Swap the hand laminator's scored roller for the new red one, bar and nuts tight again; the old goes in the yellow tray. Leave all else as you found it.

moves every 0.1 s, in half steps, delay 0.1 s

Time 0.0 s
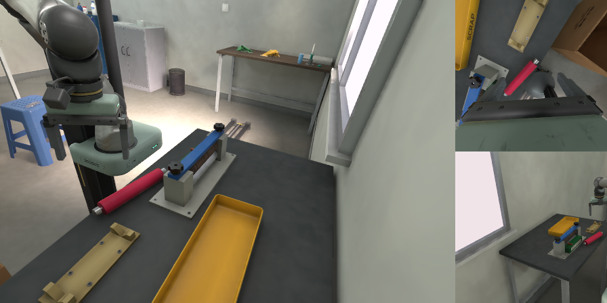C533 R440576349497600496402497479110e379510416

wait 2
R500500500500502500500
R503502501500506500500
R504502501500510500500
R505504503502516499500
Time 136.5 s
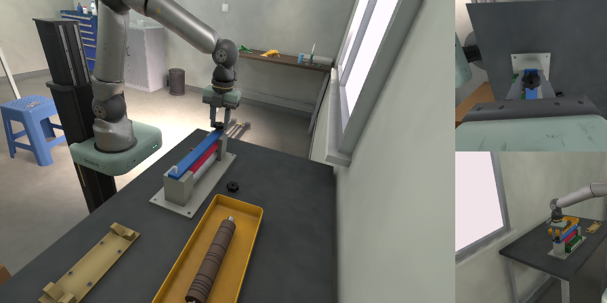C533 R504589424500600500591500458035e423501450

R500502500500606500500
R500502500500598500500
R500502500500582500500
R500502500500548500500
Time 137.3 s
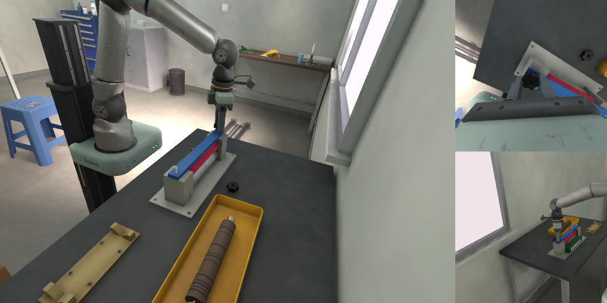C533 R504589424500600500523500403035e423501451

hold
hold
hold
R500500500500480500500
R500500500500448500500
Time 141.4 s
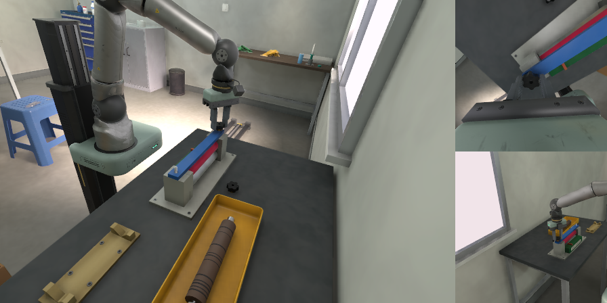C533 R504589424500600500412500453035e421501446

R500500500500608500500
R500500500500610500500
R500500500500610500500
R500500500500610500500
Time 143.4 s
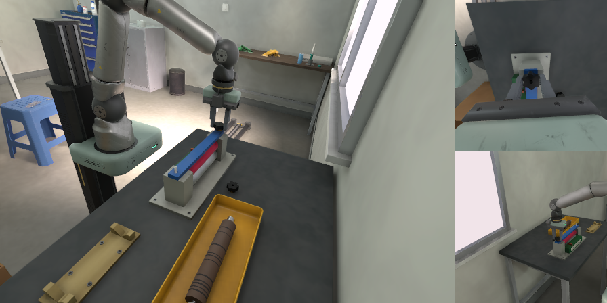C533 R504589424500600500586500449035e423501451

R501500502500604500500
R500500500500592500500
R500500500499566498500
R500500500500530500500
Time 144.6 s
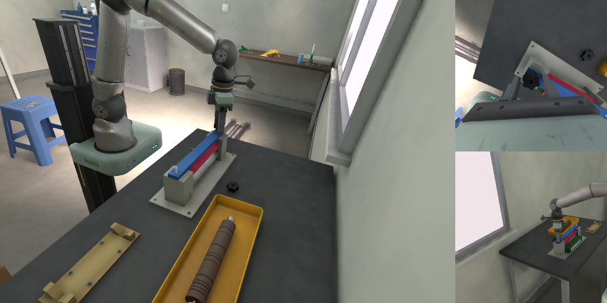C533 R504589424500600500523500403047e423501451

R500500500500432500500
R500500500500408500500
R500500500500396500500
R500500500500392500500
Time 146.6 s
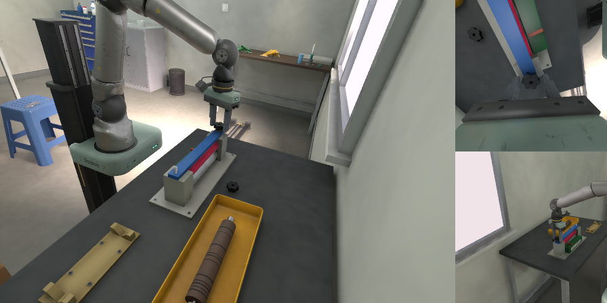C533 R504589424500600500411500545047e422501447

R500500500500390500500
R500500500500390500500
R500500500500392500500
R500500500500402500500
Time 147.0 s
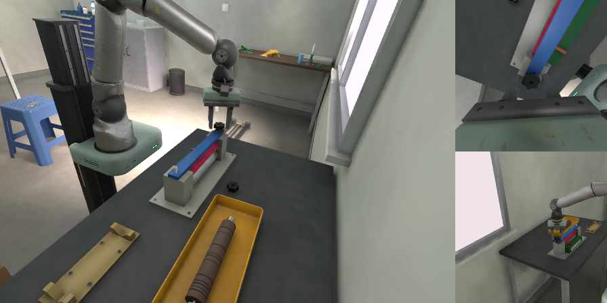C533 R504589424500600500403500474047e421501446

R500500500500420500500
R500500500500454500500
R500500500500484500500
hold
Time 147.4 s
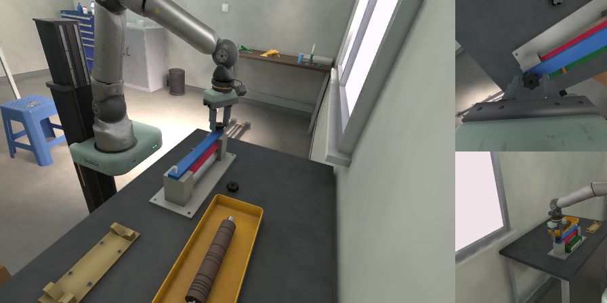C533 R504589424500600500427500432047e421501446

R500500500500500500460
R500500500500500500460
R500500500500500500465
hold
R500500500500506500500
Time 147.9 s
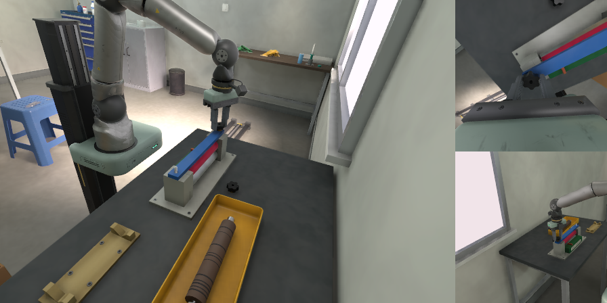C533 R504589424500600500427500431035e421501446

R500500500500536500500
R500502500500568500500
R500502500500590500500
R500502500500604500500
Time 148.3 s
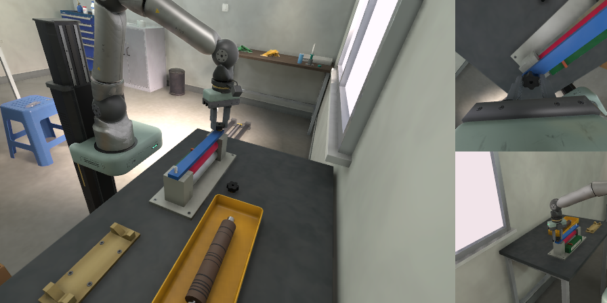C533 R504589424500600500408500461035e421501446

R500502500500610500500
R500502500500610500500
R500502500500608500500
R500502500500610500500
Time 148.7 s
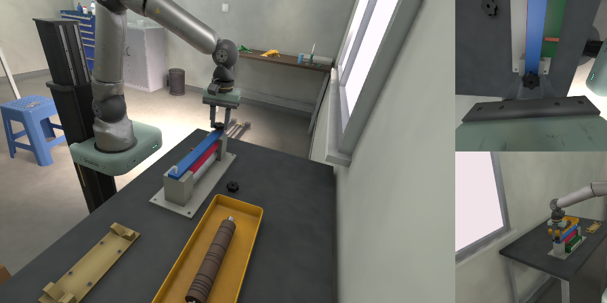C533 R504589424500600500405500532035e422501447

R500502500500610500500
R500502500500610500500
R500502500500610500500
R500502500500610500500
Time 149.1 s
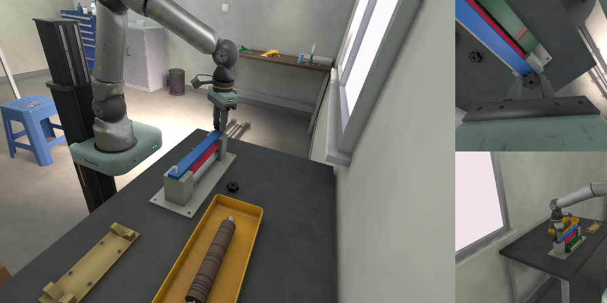C533 R504589424500600500460500592035e422501448

R498502501500608500500
R498502501500610500500
R498502501500610500500
R498502501500610500500
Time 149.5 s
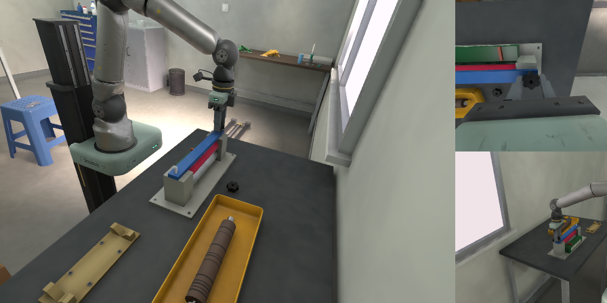C533 R504590424500600500542500591035e422501449

R498502501500608500500
R498502501500608500500
R501502502500610500500
R501502502500610500500
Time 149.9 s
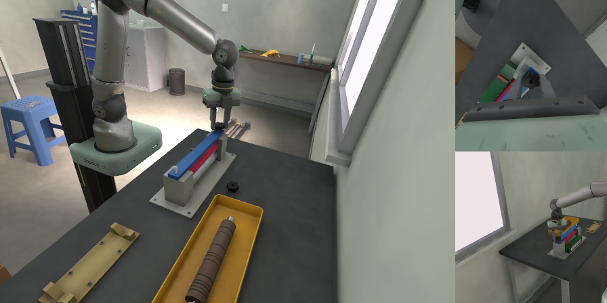C533 R504590424500600500595500530035e423501450

R501502502500610500500
R501502502500610500500
R501502502500610500500
R501502502500608500500
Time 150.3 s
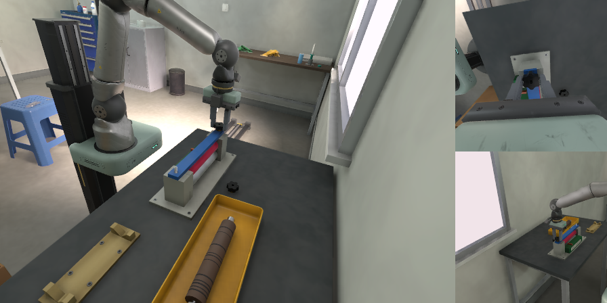C533 R504590424500600500580500440035e423501451

R501502502500598500500
R501502502500580500500
R501502502500548500500
hold
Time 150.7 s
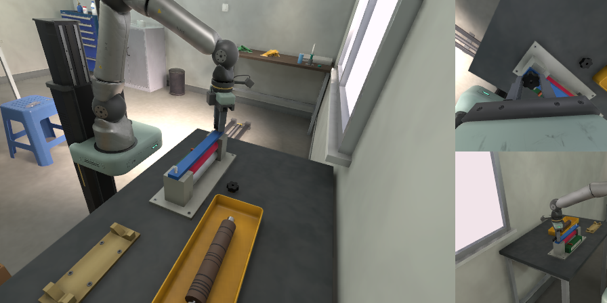C533 R504590424500600500526500403035e423501452

hold
hold
R500502500500500500512
hold
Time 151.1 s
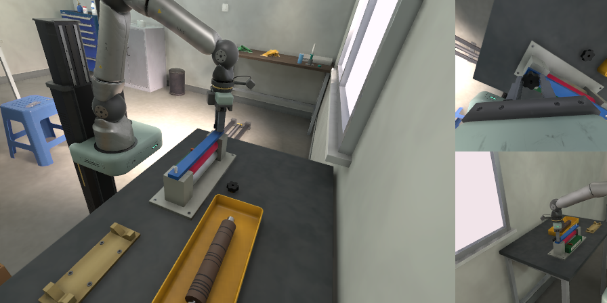C533 R504590424500600500522500403035e423501452

hold
hold
R500498500500480500500
R500498500500446500500
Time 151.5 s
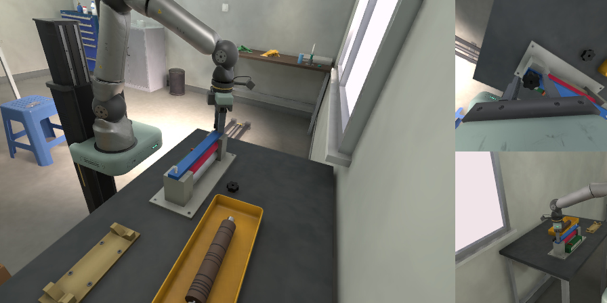C533 R504590424500600500524500403047e423501452

R500500500500418500500
R500500500500402500500
R500500500500394500500
R500500500500390500500
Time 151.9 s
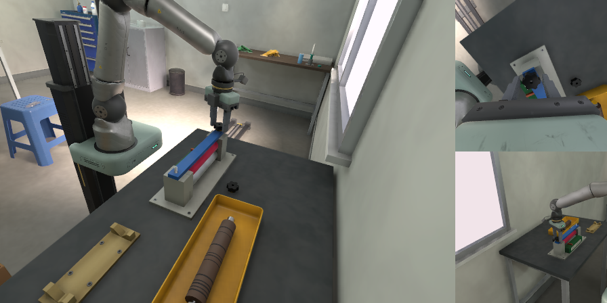C533 R504590424500600500578500437047e423501451

R500500500500392500500
R500500500500392500500
R500500500500390500500
R500500500500390500500
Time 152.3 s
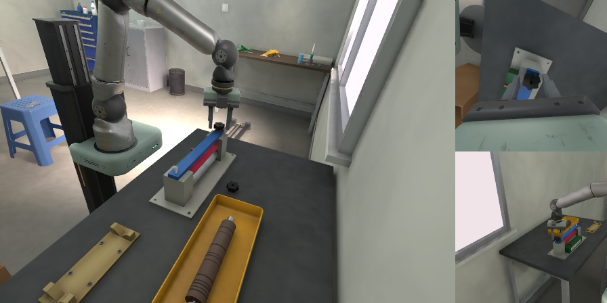C533 R504590424500600500599500515047e423501450

R500500500500390500500
R500500500500392500500
R500500500500390500500
R500500500500390500500
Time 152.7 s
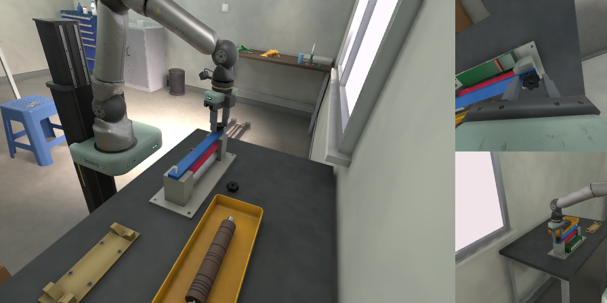C533 R504590424500600500545500589047e422501449

R500500500500390500500
R500500500498392501500
R500500500498392501500
R500500500500390500500
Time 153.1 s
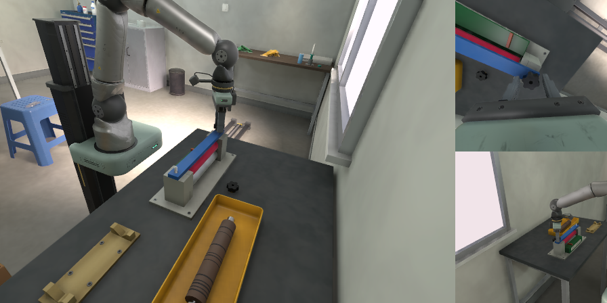C533 R504590424500600500474500597047e422501448

R500500500500390500500
R500500500500390500500
R500500500500390500500
R500500500500390500500
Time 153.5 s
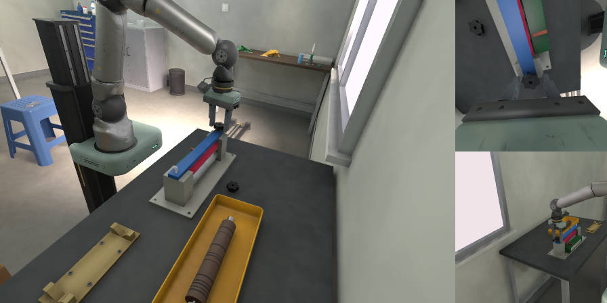C533 R504590424500600500411500545047e422501447

R500500500500392500500
R500500500500392500500
R500500500500396500500
R500500500500408500500
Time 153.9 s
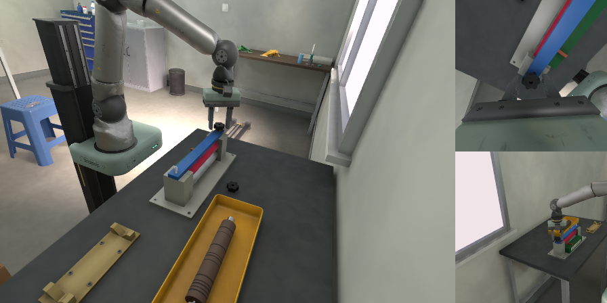C533 R504590424500600500410500456047e421501446

R500500500500434500500
R500500500500470500500
hold
hold
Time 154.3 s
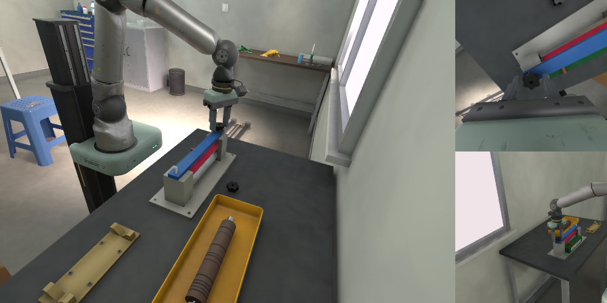C533 R504590424500600500427500431047e421501446

R500500500500500500460
R500500500500500500460
R500500500500500500465
hold
R500500500500520500500
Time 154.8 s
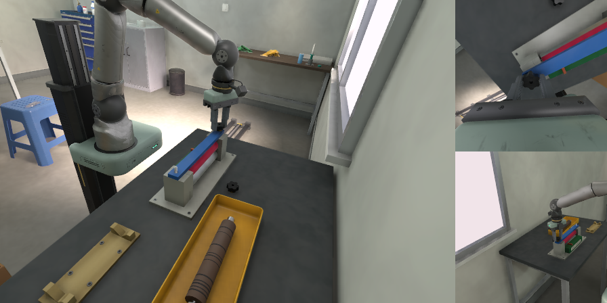C533 R504590424500600500427500431035e421501446

R500500500500554500500
R500500500500580500500
R500500500500598500500
R500500500500608500500
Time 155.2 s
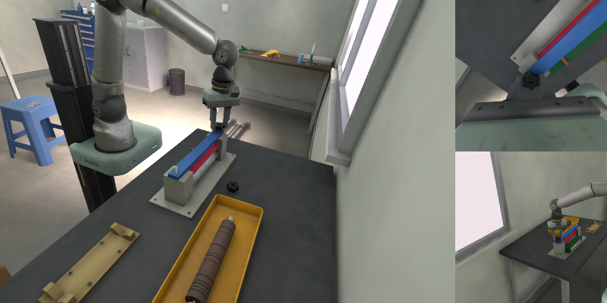C533 R504590424500600500408500461035e422501446

R500500500500610500500
R500500500500610500500
R500500500500610500500
R500500500500608500500
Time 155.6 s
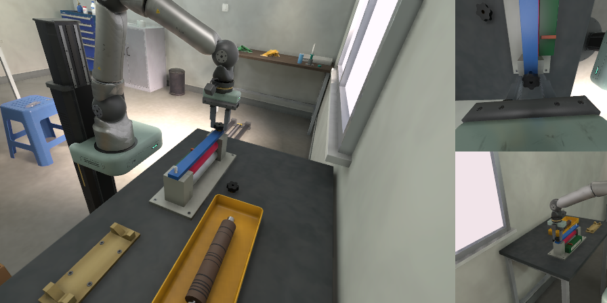C533 R504590424500600500409500542035e422501447

R500500500500608500500
R500500500500610500500
R500500500500610500500
R498500501500610500500
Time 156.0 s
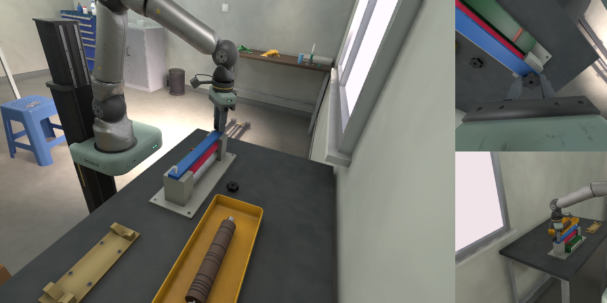C533 R504590424500600500480500598035e422501448

R498500501500610500500
R498500501500610500500
R498500501500610500500
R498500501500610500500
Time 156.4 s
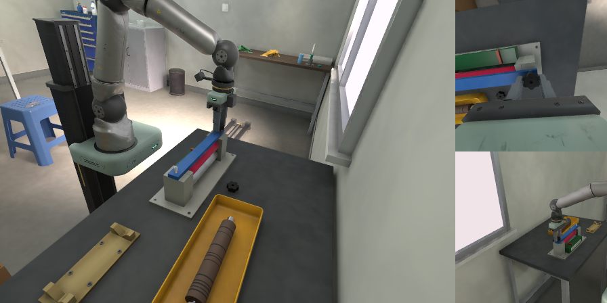C533 R504590424500600500551500586035e422501449

R498500501500610500500
R499500503500608500500
R501500502500610500500
R501500502500610500500
